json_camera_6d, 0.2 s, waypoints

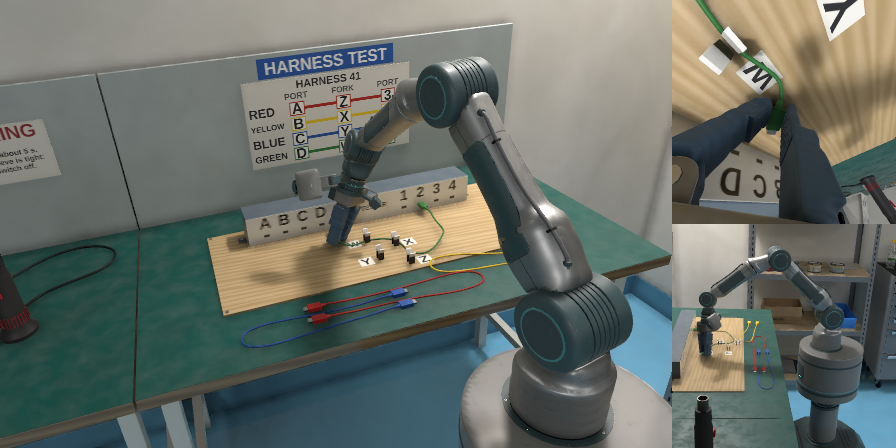R -5 39 1310, -27 89 37, -55 18 -82, 17. Base. Camera 679, -7 -88 -47
{"arm": {"position": [-0.005, 0.039, 1.310], "rotation": [0.792, 0.427, -0.436, -0.546, 0.176, -0.819], "gripper": 0.017}, "base": [0.000, 0.000, 0.000]}

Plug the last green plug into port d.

{"arm": {"position": [-0.018, 0.031, 1.321], "rotation": [0.556, 0.493, -0.669, -0.792, 0.072, -0.606], "gripper": 0.012}, "base": [0.000, 0.000, 0.000]}
